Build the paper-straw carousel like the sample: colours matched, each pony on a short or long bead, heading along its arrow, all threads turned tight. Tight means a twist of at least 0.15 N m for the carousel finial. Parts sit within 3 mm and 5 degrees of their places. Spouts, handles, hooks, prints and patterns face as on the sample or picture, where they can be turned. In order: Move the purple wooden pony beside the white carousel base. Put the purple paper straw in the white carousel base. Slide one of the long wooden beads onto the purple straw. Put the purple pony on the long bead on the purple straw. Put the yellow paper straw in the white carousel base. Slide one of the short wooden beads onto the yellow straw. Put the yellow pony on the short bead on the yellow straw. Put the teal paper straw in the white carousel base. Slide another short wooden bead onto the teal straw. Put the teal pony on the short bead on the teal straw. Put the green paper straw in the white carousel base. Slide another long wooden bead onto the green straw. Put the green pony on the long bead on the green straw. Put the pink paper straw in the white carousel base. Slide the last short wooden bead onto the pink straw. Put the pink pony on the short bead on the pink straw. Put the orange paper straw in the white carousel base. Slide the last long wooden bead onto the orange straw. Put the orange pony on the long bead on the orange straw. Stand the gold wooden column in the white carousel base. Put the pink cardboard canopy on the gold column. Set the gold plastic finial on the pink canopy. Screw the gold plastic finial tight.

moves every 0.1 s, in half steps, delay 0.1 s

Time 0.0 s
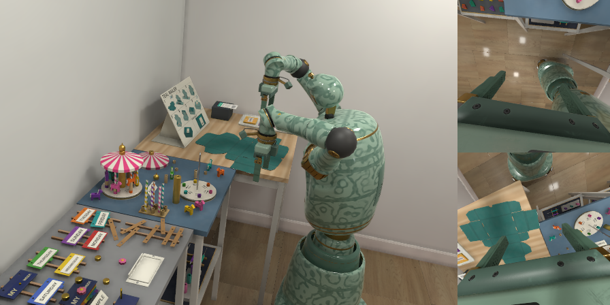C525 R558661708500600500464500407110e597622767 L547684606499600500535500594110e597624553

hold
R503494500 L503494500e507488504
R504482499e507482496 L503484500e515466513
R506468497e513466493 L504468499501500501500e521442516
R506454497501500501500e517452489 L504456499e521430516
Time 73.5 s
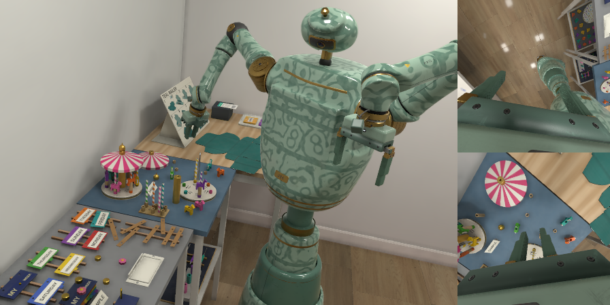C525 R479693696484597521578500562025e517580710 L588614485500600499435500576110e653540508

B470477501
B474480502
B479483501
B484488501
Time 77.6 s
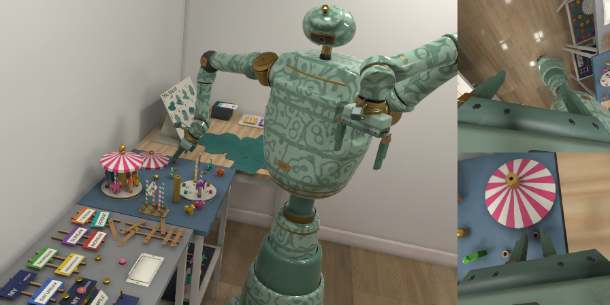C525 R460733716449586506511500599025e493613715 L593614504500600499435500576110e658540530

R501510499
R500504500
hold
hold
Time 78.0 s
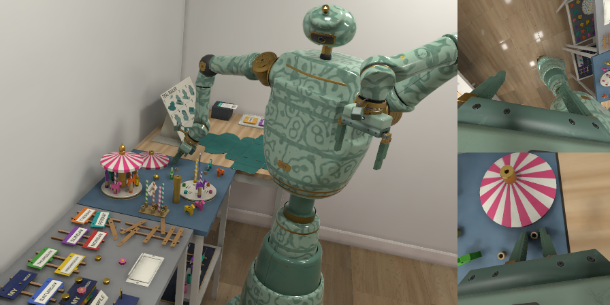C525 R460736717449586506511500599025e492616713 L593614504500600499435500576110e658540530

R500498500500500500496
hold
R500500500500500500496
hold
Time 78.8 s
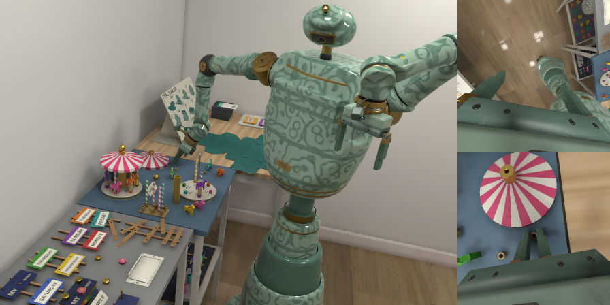C525 R460736716449586506511500599014e492616713 L593614504500600499435500576110e658540530

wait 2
R500496500
R500490500
R501482499
R503476494500496500500
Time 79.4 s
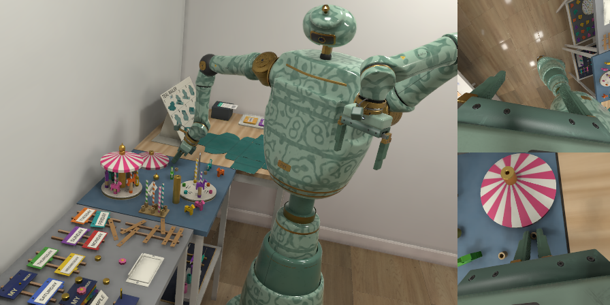C525 R460735717449586506511500599013e492616714 L593614504500600499435500576110e658540530

R510470482500488500500
R518464472500482500500
R525460460499474501500
R531458451497468500500
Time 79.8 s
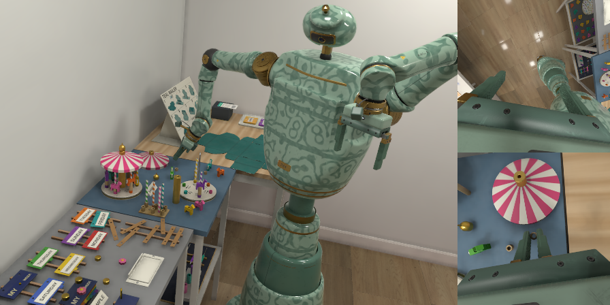C525 R462729713449586503504499600013e495610718 L593614504500600499435501576110e658540530

R535458447499464499500
R535458444500462500500
R538458444500462500500e518464513 Le499500499
R538458444499464499500
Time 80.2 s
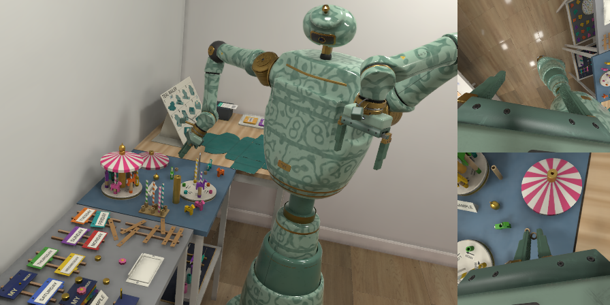C525 R469720702450586490479500598013e501602723 L593614504500600499435501576110e658540530

R537458446499464499500
R535458444499464501500
R537458446499464501500
R538458444499464499500
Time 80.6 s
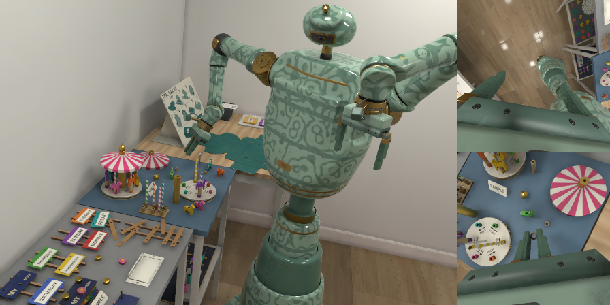C525 R477711691454586477454500589013e504595725 L593614504500600499435501576110e658540530

R538460444499462499500
R537464446500464500500
R537470449500466500500
R534478454499468499500
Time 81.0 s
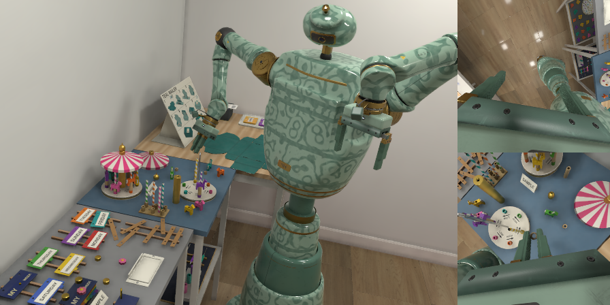C525 R485703679462586465432500574013e506588726 L593614504500600499435501576110e658540530

R525486465499476499500
R518492478500484500500
R509496489
hold
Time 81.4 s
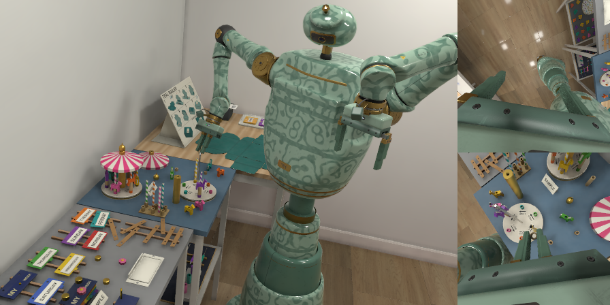C525 R490699672469586459420500560013e506586725 L593614504500600499435501576110e658540530

hold
hold
R490504487
R482506475
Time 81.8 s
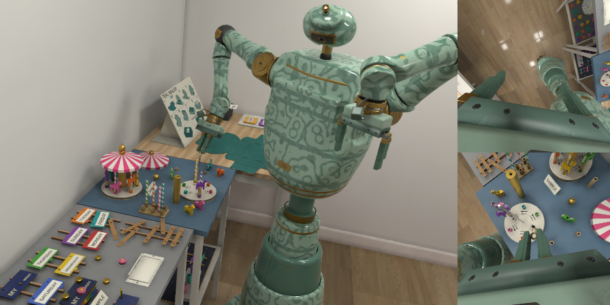C525 R491699671470586459420500560013e506586725 L593614504500600499435500576110e658540530

R484506477
R490506487
R494510494
R499514499
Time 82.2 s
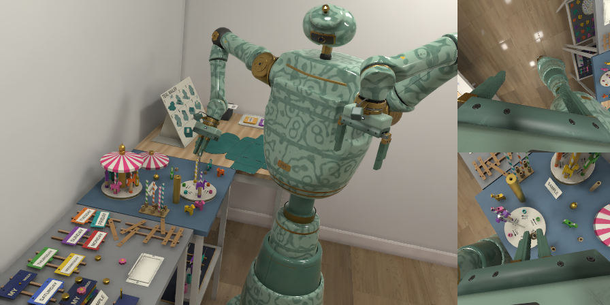C525 R488701667470586459420500560013e503589723 L593614504500600499435500576110e658540530

R500516500
R500512500
R500506500
hold
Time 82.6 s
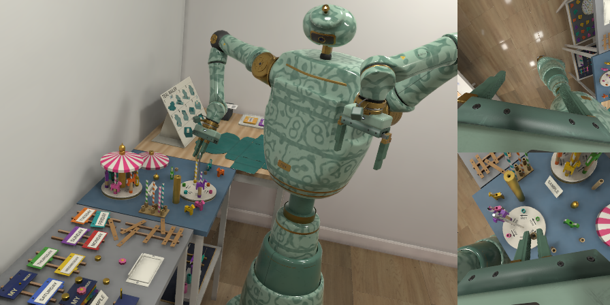C525 R488704667470586459420500560013e502592723 L593614504500600499435500576110e658540530

hold
hold
R503518500
R503540500
R501560501
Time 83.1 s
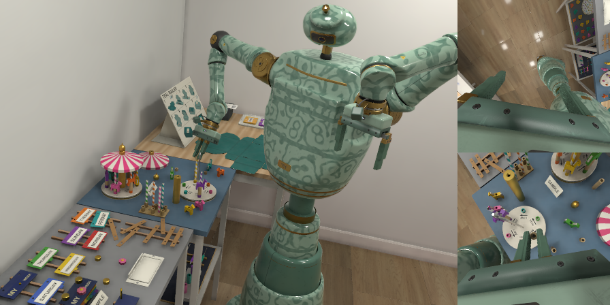C525 R488705667470586459420500560013e501593723 L593614504500600499435500576110e658540530

R500572503
R499576501500500500500
R500570500
R501554501
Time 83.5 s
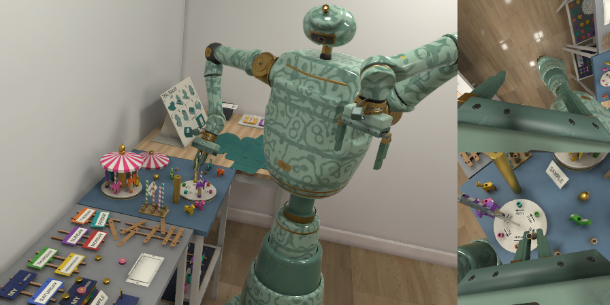C525 R488720667470586458420501560013e496607719 L593614504500600499435500576110e658540530

R503538503
R501522501
R500512500
hold
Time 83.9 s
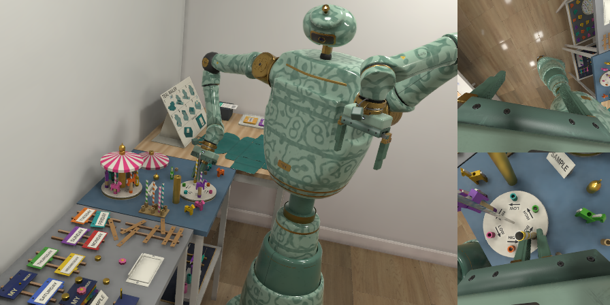C525 R488729667470586458420501560013e495615716 L593614504500600499435500576110e658540530

hold
R500500500500500500510
R500500500500500500508
R500498500
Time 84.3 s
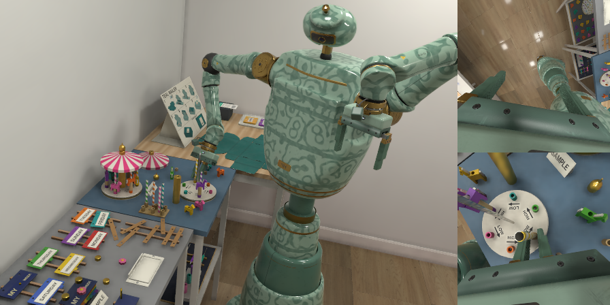C525 R488729667470586459420500560023e495615716 L593614504500600499435500576110e658540530

R500486500
R500470500
R500444500
R500422500
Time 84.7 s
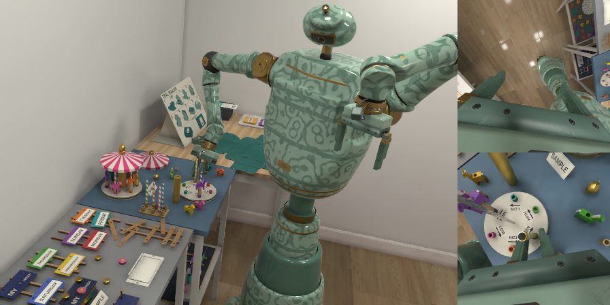C525 R488726667470586459420500560021e495613717 L593614504500600499435500576110e658540530

R501410499
R501408499e536418529
R500422500e533432521
R494442500499502499504
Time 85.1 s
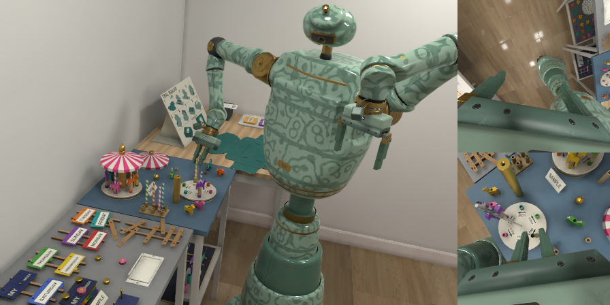C525 R488709667470586459420500560021e500597722 L593614504500600499435501576110e658540530

R476466501499506499500
R452484502500514500500
R426496501501524499500
R409500500501532499500
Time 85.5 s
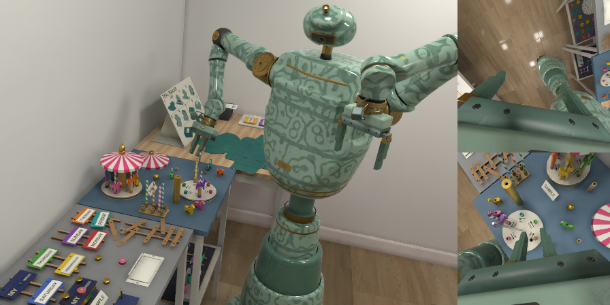C525 R483700668468586460423501564025e503589723 L593614504500600499435500576110e658540530

R405500496503536497500
R413500492503536497500
R424502487503538497500
R435502484501538499500
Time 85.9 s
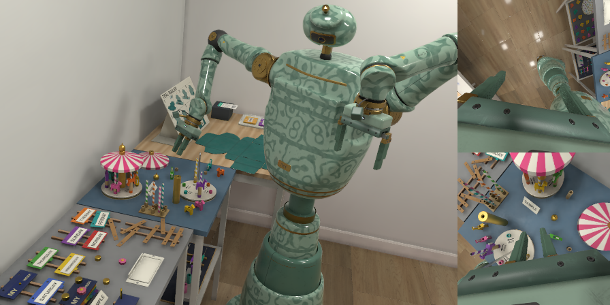C525 R464701667462588471441501580025e498592720 L593614504500600499435501576110e658540530

R447502479501538499500
R458502473503538497500
R470504468502538496500
R481504463502538496500
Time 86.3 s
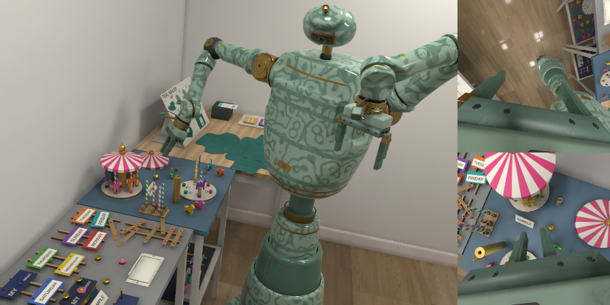C525 R452702662457589483465500594025e495600718 L593614504500600499435500576110e658540530

R493502457500538497500
R504502452500538497500
R514502448500538497500
R526502443502536496500
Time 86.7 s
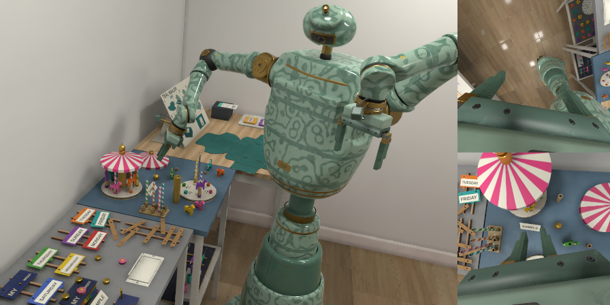C525 R450702653457590496492501600025e491612713 L593614504500600499435500576110e658540530

R537502437502536496500e480564450
R547502433500538497500
R559502428500538497500
R568504427500536497500
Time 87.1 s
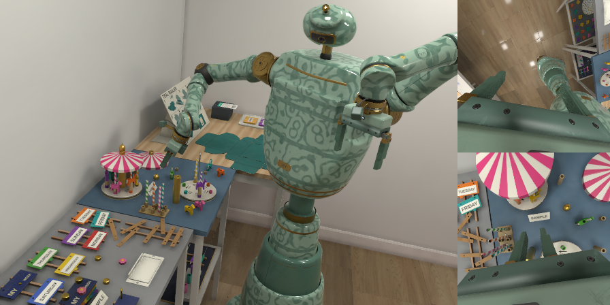C525 R458703640460591508519500598025e487626703 L593614504500600499435501576110e658540530

R573502426500534497500
R577506427500534497500
R578514429499530499500
R578528434499528499500
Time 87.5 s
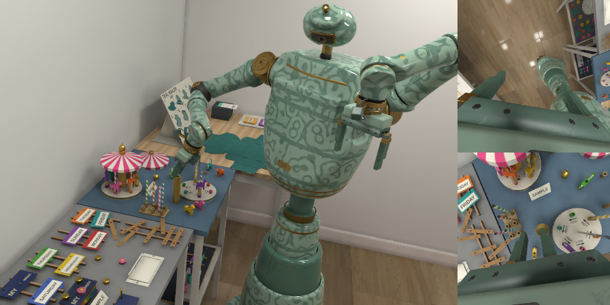C525 R473704625465592517543500590025e486641687 L593614504500600499435501576110e658540530

R571546441499524499500
R562560449499520499500
R543568467499512499500
R523566484499506499500
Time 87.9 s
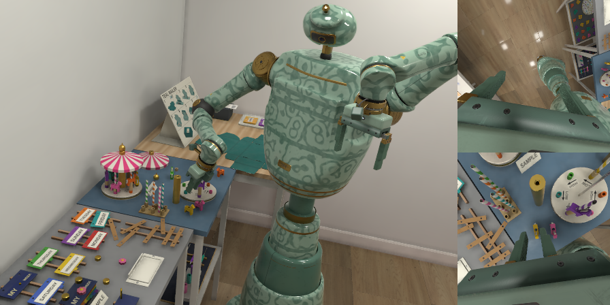C525 R488713612469592522558500581025e491653670 L593614504500600499435501576110e658540530

R509550495
R501528499
hold
hold
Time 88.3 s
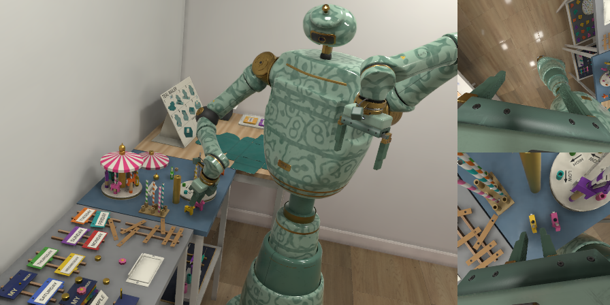C525 R491723609470593523560500580025e495658667 L593614504500600499435501576110e658540530

hold
hold
R484518512
R474534522
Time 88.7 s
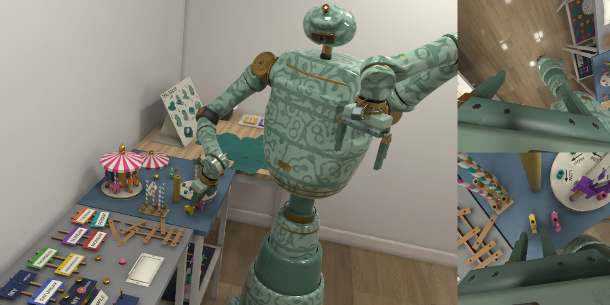C525 R491724609470593522560500580025e495658667 L593614504500600499435500576110e658540530

R478542521500498500500
R488538511
R494528503
R497516500
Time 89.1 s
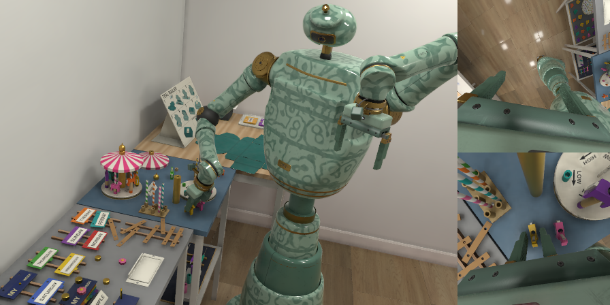C525 R486732613470593522560500580025e495658669 L593614504500600499435500576110e658540530

hold
hold
hold
R501500501500500500494
hold
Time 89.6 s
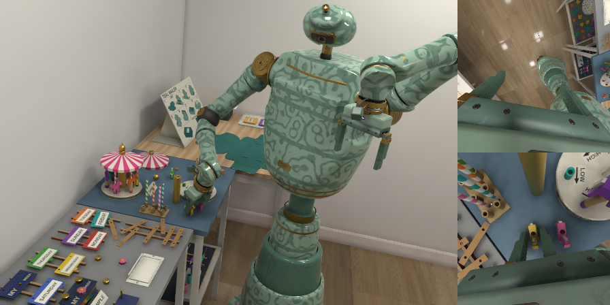C525 R486734613470593522560500580025e496658669 L593614504500600499435500576110e658540530

R500498500500500500494
R500498500
R500500500500500500495
hold
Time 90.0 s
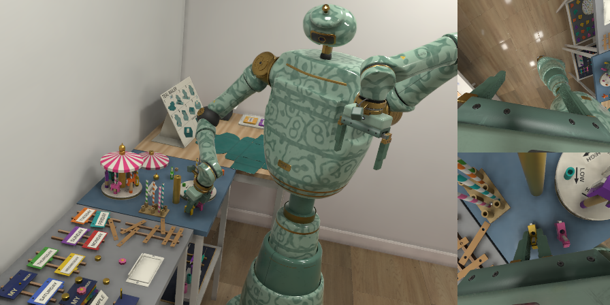C525 R486734613470593522560500580014e496658669 L593614504500600499435500576110e658540530

R501500501500500500495
hold
R500500500
R500500500
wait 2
R500496500
R500492500
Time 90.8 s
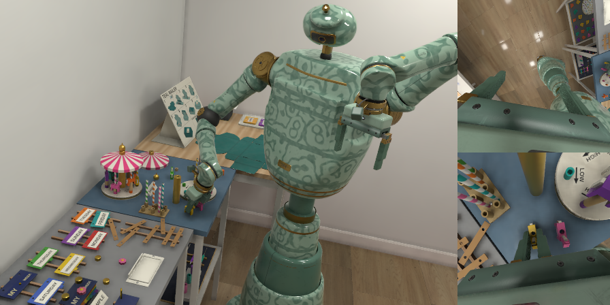C525 R486734613470593522560500580013e496658669 L593614504500600499435500576110e658540530

R499486501
R498480504500504500500
R498476510500510500500
R498476518501518501500
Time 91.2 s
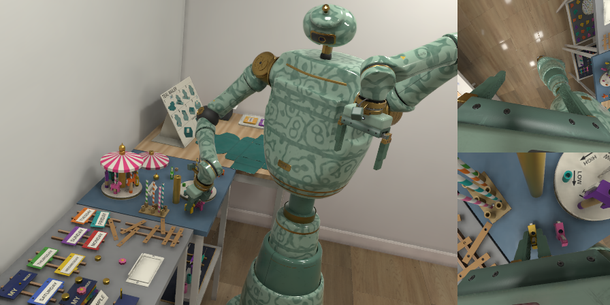C525 R486731613470593522560500580013e495657669 L593614504500600499435500576110e658540530

R498474527501528501500
R496472531500534500500
R495470532500536500500
R498470532501538499500
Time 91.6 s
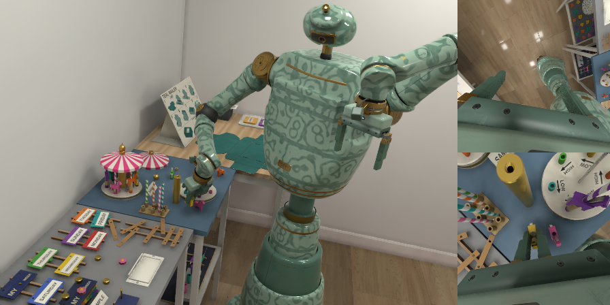C525 R486725618474593527574501567013e494656673 L593614504500600499435500576110e658540530

R498470532501538499500
R498472532500536500500
R496472534500536500500
R496472534500538500500
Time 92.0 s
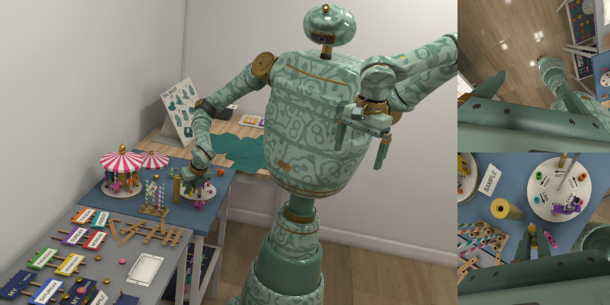C525 R485719625483593533589501545013e492652677 L593614504500600499435500576110e658540530

R496472531500538500500
R496474531501536499500
R496476531501536499500
R496480531500538500500
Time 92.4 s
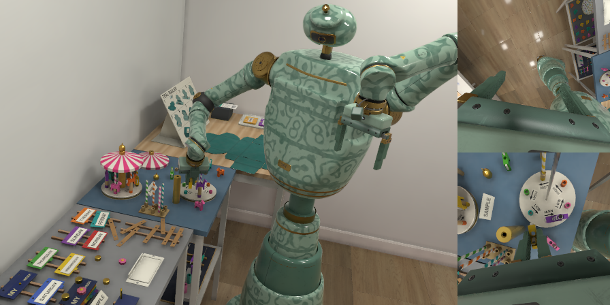C525 R484713632492593537598501520013e489647682 L593614504500600499435500576110e658540530

R498484530500538500500
R498486530500536500500
R496486531500536500500
R498488532500538500500
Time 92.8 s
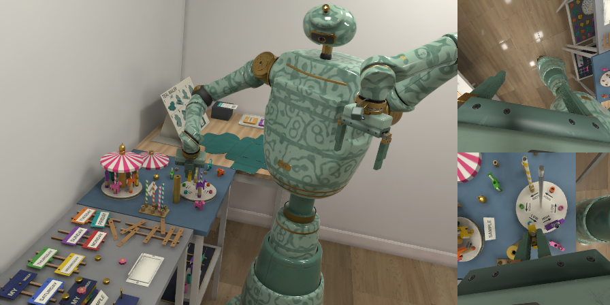C525 R483710638502593537600501492013e487642688 L593614504500600499435500576110e658540530

R498488530500538500500
R496486528500536500500
R498486530501536499500
R498488530500536497500
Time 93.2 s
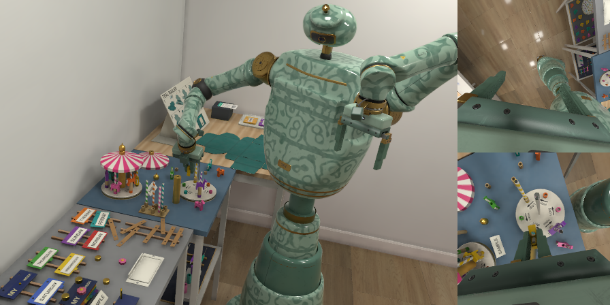C525 R483707644512593535594501465013e487637694 L593614504500600499435500576110e658540530

R498488530500536500500
R496486528500538500500
R496486528500538500500
R496486528500536500500
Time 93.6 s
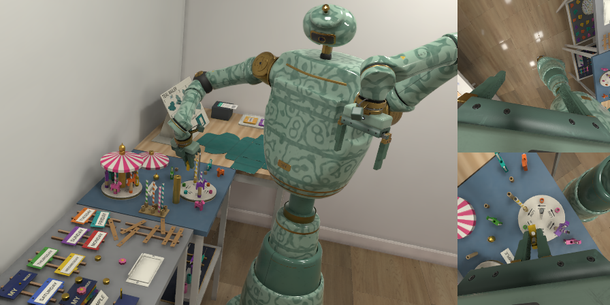C525 R482705651522593531581501441013e487630700 L593614504500600499435500576110e658540530

R496488528500536500500
R496488528500536500500
R496486528500536500500
R496486528500536500500
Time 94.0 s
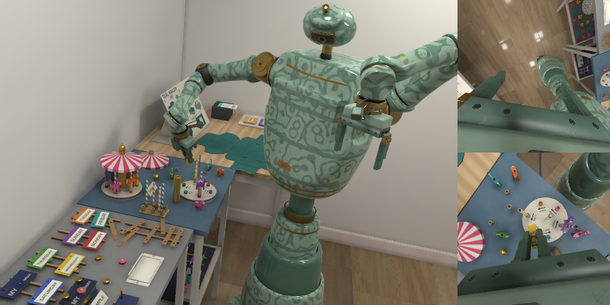C525 R481702657529593524562501422013e488623706 L593614504500600499435500576110e658540530

R495486527499538499500
R495488527499538499500
R495490527500536500500
R495494524500532500500
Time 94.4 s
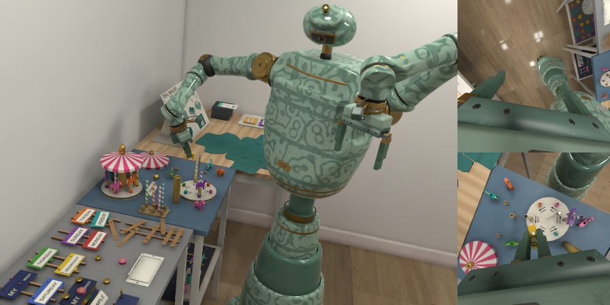C525 R480699662535592515539500408013e490615711 L593614504500600499435500576110e658540530

R497496517500524500500
R497498511500514500500
R498498507500508500500
hold
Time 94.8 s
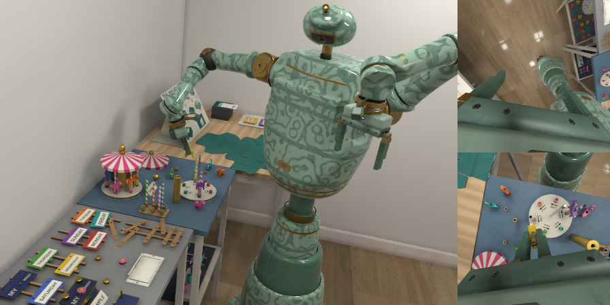C525 R480698666537592509521500402013e491610714 L593614504500600499435500576110e658540530

hold
hold
R517500503
R531500506
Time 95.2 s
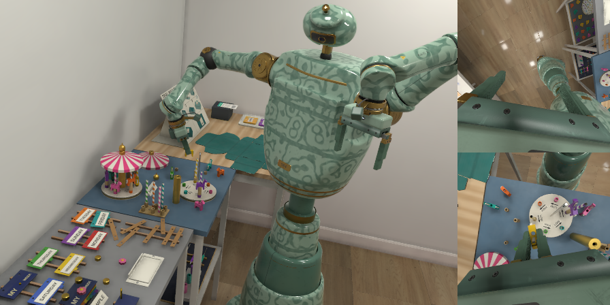C525 R479698667537592508520500402013e492609714 L593614504500600499435500576110e658540530

R537500507
R534502507
R524502505
R514502503
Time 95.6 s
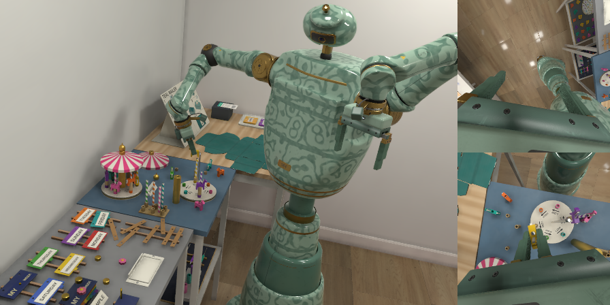C525 R486699668537592508520500402013e493606716 L593614504500600499435500576110e658540530

R507512502
R504524502
R501524501
R500518500
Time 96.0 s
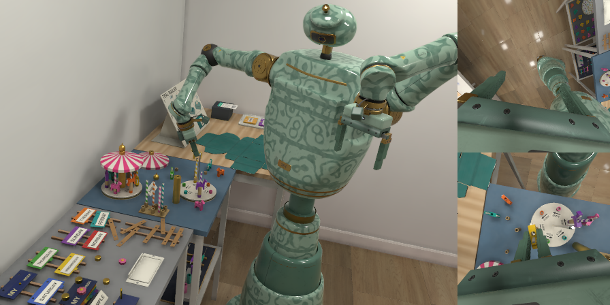C525 R488701668538592508520500402013e493606716 L593614504500600499435500576110e658540530

R499514499
R500510500
R500504500
R500502500
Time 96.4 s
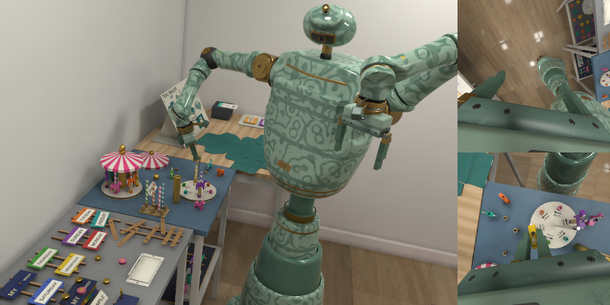C525 R488705668538592508520500402013e492609715 L593614504500600499435500576110e658540530

R500500500
hold
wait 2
R500516500
R501534501
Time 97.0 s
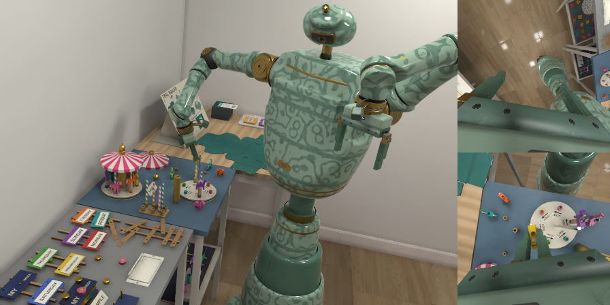C525 R488705668537592508520500402013e492609715 L593614504500600499435500576110e658540530

R501552501
R500564500
R500566500
R500558500
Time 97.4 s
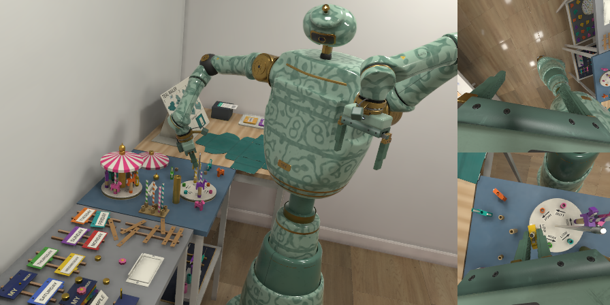C525 R488715668538592508520500402013e492617713 L593614504500600499435500576110e658540530

R500546500
R501534499
R500520500
R500508500
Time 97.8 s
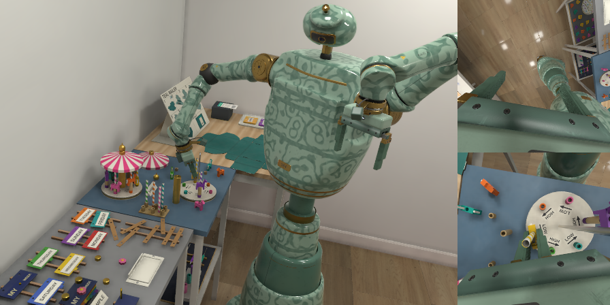C525 R488726668538592508520500402013e493625710 L593614504500600499435500576110e658540530

R500502500
hold
hold
R501502501500500500510
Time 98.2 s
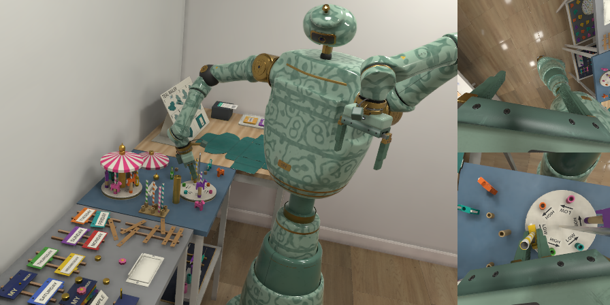C525 R488727668537592508520500402013e493626710 L593614504500600499435500576110e658540530

R501500501500500500507
hold
R500500500
R500492500
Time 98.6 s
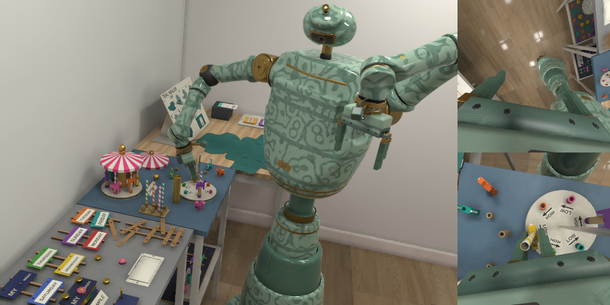C525 R488727668538592508520500402020e493626710 L593614504500600499435500576110e658540530

R500480500
R499456499
R500432500
R500416500
